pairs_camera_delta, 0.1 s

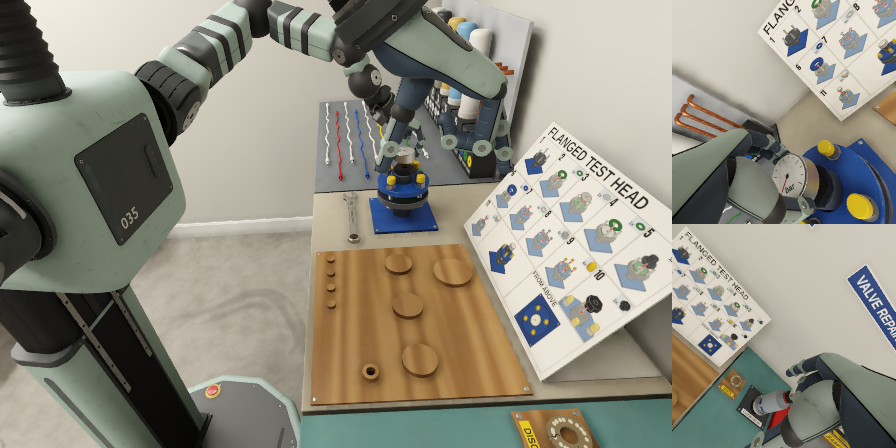R 89 -51 307, 5 81 59, 99 3 -13, 61, tips 13 -11 103, 13 89 104, 5 37 62, -9 34 56. L 166 -170 889, 5 81 59, -96 20 -19, 42, tips 13 -10 104, 20 -66 105, 5 -65 105, -8 -36 47. Base. Camera 573, -6 -80 -59

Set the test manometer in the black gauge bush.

R: position x=+0 y=+0 z=+0 grip=-1 thumb thumb_x=+0 thumb_y=+0 thumb_z=+0 index index_x=+0 index_y=-1 index_z=+1 middle middle_x=+0 middle_y=+0 middle_z=+0 ring ring_x=+0 ring_y=+0 ring_z=+0 | L: position x=+1 y=+2 z=+2 rotation rx=+0.0 ry=+0.0 rz=-0.1 grip=-15 thumb thumb_x=+2 thumb_y=-23 thumb_z=-4 index index_x=-1 index_y=+13 index_z=-2 middle middle_x=+0 middle_y=+12 middle_z=-3 ring ring_x=+0 ring_y=+0 ring_z=+0 | base forward=+0 left=+0 turn_left=+0.0
